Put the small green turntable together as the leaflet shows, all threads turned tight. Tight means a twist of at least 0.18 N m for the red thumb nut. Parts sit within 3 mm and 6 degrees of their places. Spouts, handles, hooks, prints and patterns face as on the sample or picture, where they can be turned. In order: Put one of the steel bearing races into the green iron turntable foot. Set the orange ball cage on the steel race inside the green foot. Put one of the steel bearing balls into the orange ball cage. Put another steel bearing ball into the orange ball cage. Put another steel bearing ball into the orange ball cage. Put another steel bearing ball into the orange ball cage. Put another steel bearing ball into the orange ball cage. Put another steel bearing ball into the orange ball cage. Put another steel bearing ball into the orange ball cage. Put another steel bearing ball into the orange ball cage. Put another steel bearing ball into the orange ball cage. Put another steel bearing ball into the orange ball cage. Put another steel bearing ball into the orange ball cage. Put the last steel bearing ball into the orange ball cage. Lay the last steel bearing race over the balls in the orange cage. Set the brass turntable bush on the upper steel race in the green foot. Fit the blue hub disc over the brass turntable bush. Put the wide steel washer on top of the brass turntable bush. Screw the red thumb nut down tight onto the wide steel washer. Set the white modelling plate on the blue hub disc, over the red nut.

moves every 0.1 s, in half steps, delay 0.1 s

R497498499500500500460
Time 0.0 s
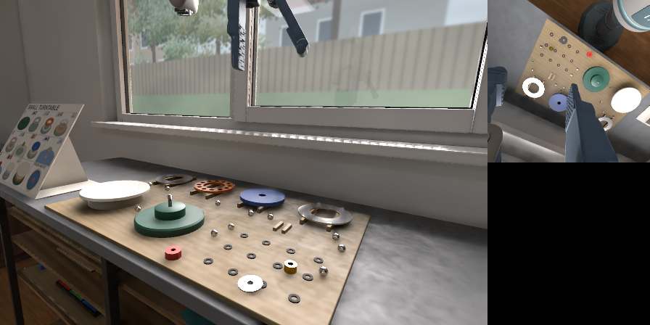C511 R498482362500600500405500530090e434373307

R503500503500500500460
R515506508501500502460
R534516517501502504460
R557528528501502504500
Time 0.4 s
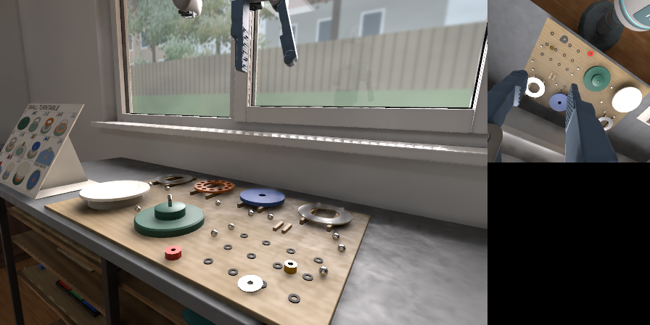C511 R501483363499600500405499530053e435373308

R574538539502502506500
R584544544504504505500
R589546546504504507500
R590544545504504507500
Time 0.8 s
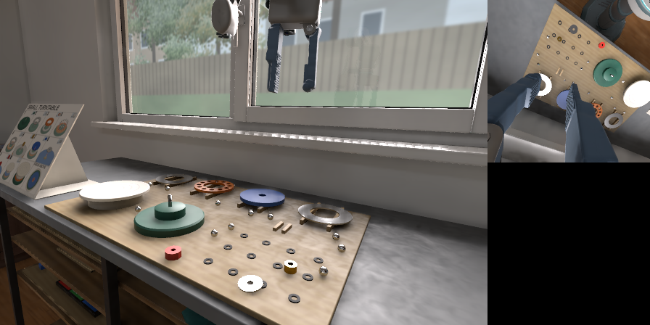C511 R517492371494600502405494532047e450383317

R589546547504504505500
R589546546504504505500
R589544548504502505500
R586542546504502505500
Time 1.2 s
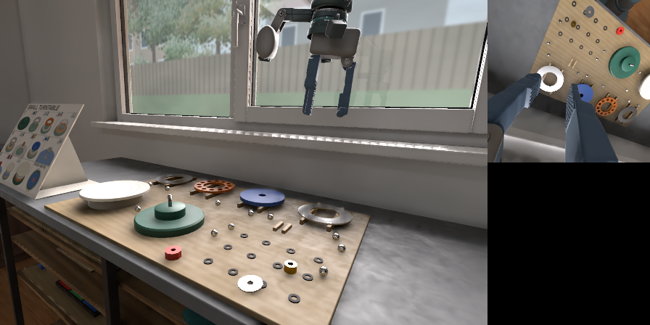C511 R536502381488599504407488534047e467400327

R576538541504504505500
R563532533503504503500
R545522525503502501500
R526512515
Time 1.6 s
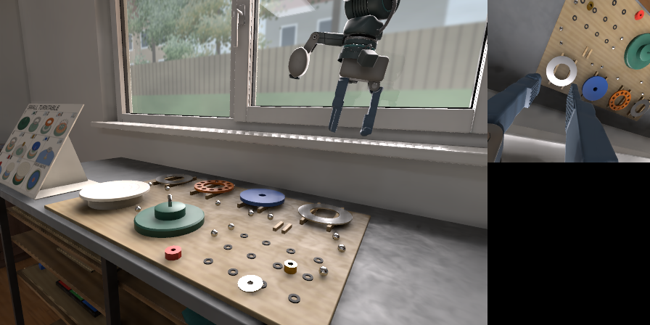C511 R551510390484599506408483536047e482424333

R512504508502500499500
hold
hold
hold
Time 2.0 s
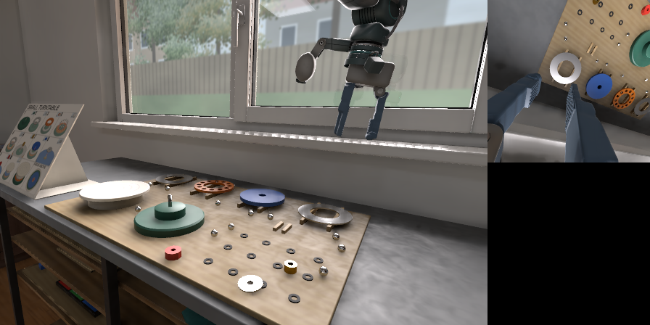C511 R554511391484599506408483536047e485434335

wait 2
R497496497
R494494496
hold
R494494496
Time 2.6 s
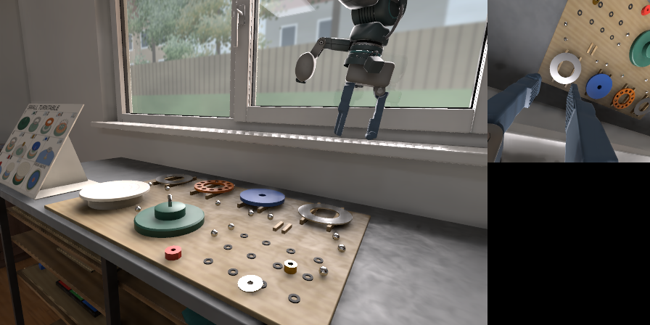C511 R554511391484599506408483536047e485433335

hold
hold
hold
R495502498
R495514498e503532503
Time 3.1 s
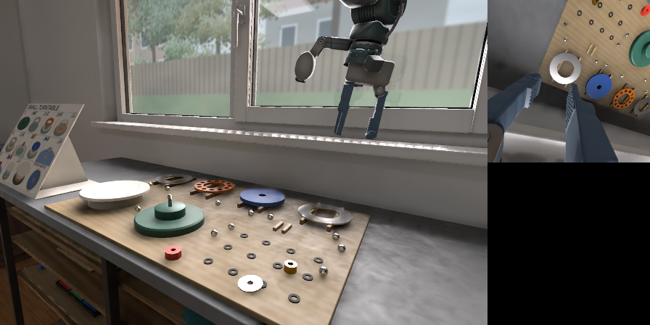C511 R553511391484599506408483536047e485432335

R495526498e506546504
R497540497e505560502
R497546499e505560502
R497558497e506566504
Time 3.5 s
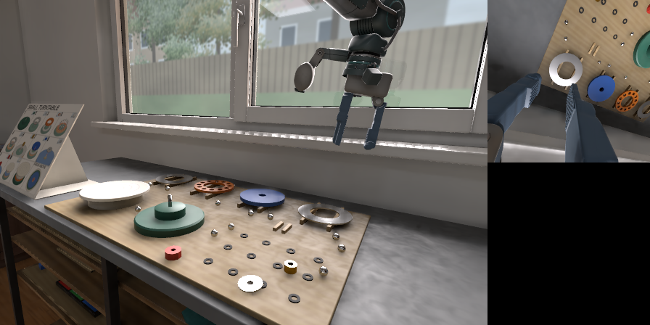C511 R553518391484599506408483536047e485438335

R495556498e504564505
R495546498e503560503
R495542498e503560503
R497542497e503560503
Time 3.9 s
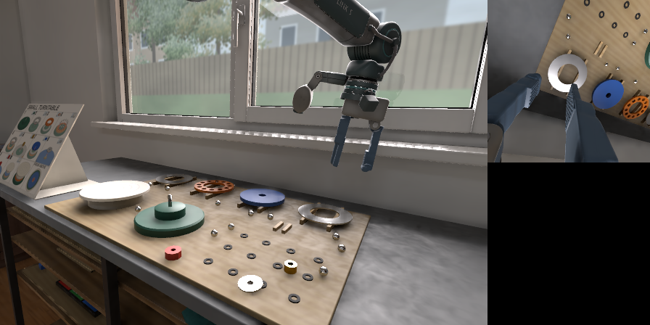C511 R553529391484599506408483536047e485448335

R497544497e505562502
R497544499e503560503
R497544499e503560503
R497544497e503560503
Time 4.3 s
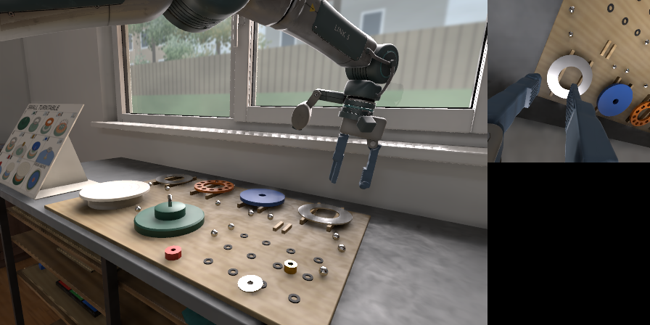C511 R553539391484599506408483536047e485458335

R497542497e503558503
R497536497e503556503
R496526500e503552503
R496512500
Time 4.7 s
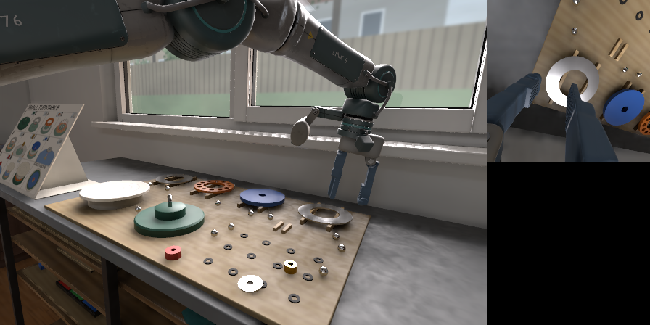C511 R553548391484599506408483536047e485468335

hold
R497496497
hold
hold
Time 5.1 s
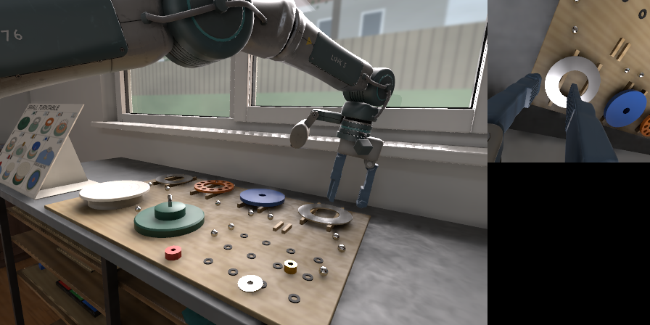C511 R553549391484599506408483536047e484470335

hold
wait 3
R497510499
R496524500
R496534500
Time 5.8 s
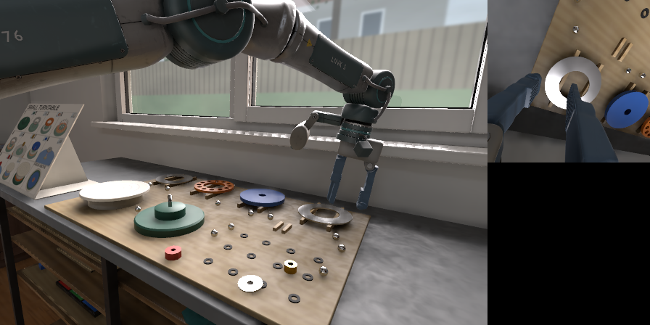C511 R553551391484599506408483536047e485471335

R496532500501500502500
R497528499
R497522499
R497510499
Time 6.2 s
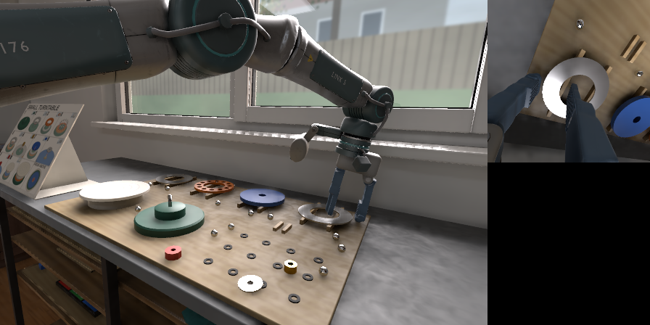C511 R553558391483598506408482536047e486474336

hold
R497496497
hold
R497496497499500498494
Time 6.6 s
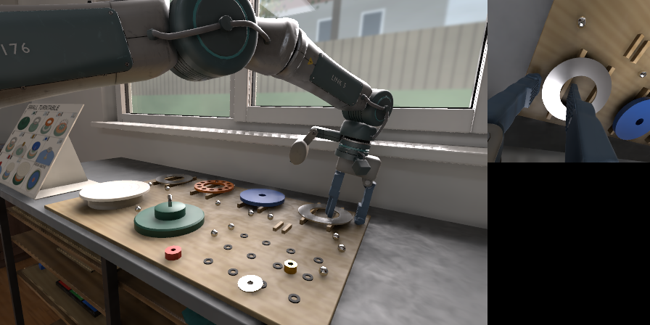C511 R553559391483598507408482536047e486475336

hold
R497496499500500500500
hold
R497496499500500500495
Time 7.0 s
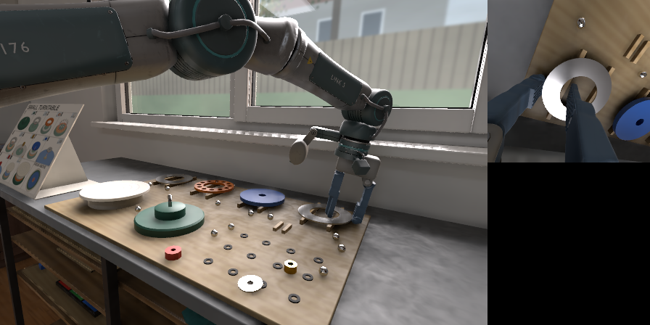C511 R553559391484598506408482536041e486475336

R497496497501500502500
R497498497502500504495
R497498497503500507500
R497498499504500509495
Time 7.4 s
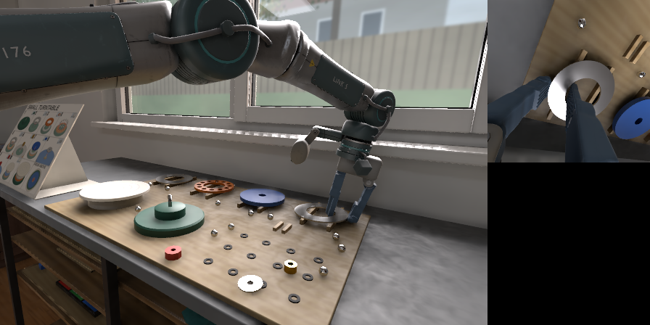C511 R553559391482598507409480536032e486476336

hold
R497498497502500504500
hold
R497496497
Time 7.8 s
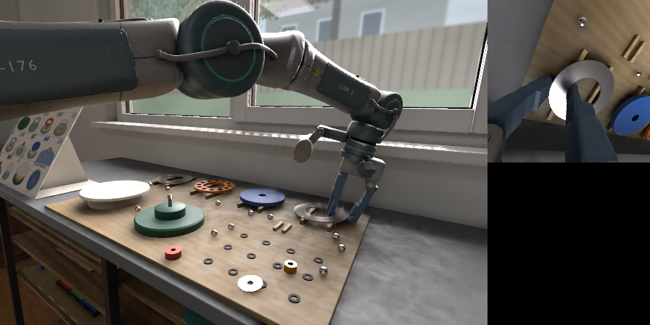C511 R553559391477597509410475535029e488481335

hold
R497498497500500500490
R497498497500500500490
R497498497500500500490
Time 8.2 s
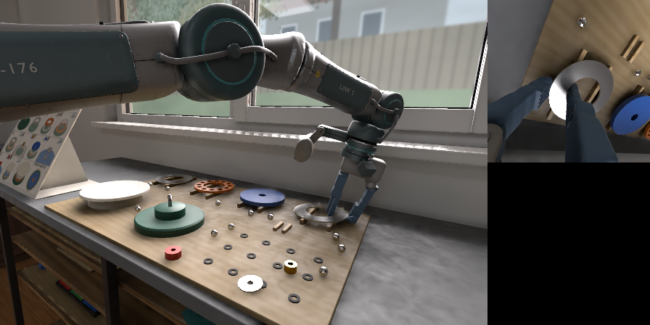C511 R553559391476597509410475535029e489482335

hold
hold
hold
R497502497500500496510
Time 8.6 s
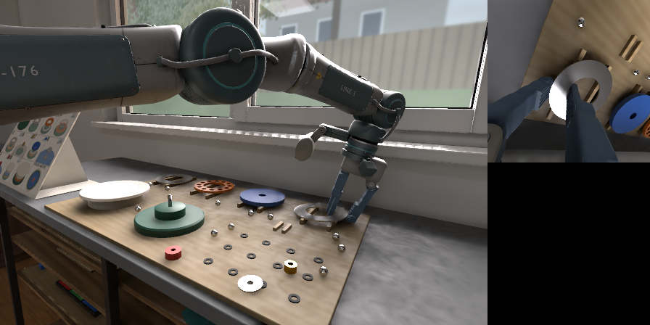C511 R553558391476597509410474535028e489483335

R497502497500500496503
R498500496498500496510
hold
hold
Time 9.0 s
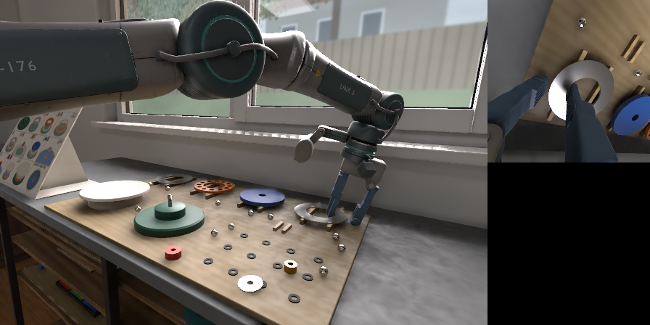C511 R553559391477597509410475536037e488482335

R496496500
hold
hold
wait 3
R497486497
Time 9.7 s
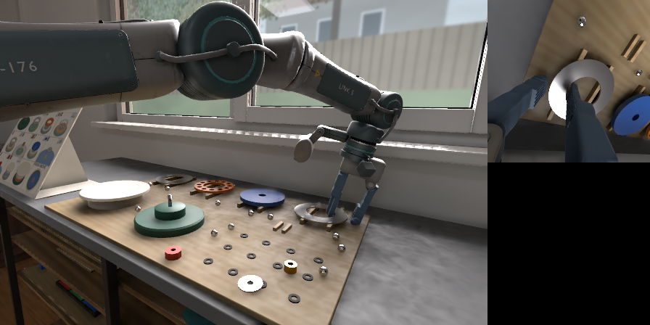C511 R553559391477597508410476536037e488482335

R495474498
R495460498499500494500
R495458498497500488509
R495466498493500485500
